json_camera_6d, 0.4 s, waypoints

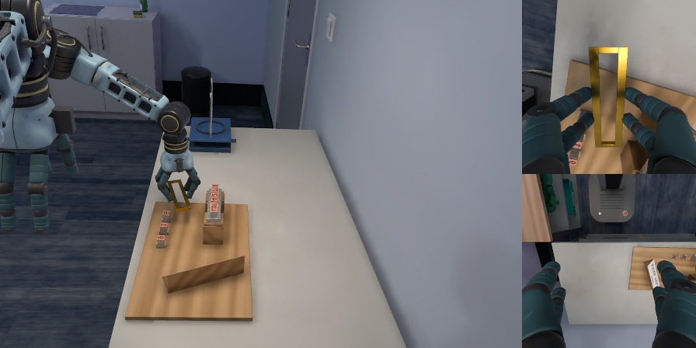R -291 25 581, -8 85 52, -8 -52 85, 112, tips 19 -66 131, 19 66 131, -19 66 131, -19 -66 131. L -226 49 1192, -5 85 53, 94 -14 31, 35, tips 19 25 131, 19 -27 131, -19 -26 131, -19 25 131. Camera 746, 8 -85 -52
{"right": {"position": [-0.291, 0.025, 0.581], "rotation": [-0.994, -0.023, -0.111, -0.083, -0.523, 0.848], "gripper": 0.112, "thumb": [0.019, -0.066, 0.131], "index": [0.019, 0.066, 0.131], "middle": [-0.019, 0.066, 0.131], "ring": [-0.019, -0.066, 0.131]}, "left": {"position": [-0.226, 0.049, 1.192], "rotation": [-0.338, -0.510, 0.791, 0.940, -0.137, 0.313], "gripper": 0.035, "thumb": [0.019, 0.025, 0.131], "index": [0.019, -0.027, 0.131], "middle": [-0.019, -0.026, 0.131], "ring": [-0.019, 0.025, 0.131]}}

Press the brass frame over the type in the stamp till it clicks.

{"right": {"position": [-0.291, 0.025, 0.580], "rotation": [-0.994, -0.022, -0.111, -0.083, -0.523, 0.848], "gripper": 0.112, "thumb": [0.019, -0.066, 0.131], "index": [0.019, 0.066, 0.131], "middle": [-0.019, 0.066, 0.131], "ring": [-0.019, -0.066, 0.131]}, "left": {"position": [-0.158, 0.020, 1.123], "rotation": [-0.129, -0.527, 0.840, 0.990, -0.112, 0.082], "gripper": 0.020, "thumb": [0.019, 0.019, 0.129], "index": [0.019, -0.017, 0.129], "middle": [-0.019, -0.016, 0.128], "ring": [-0.019, 0.016, 0.129]}}
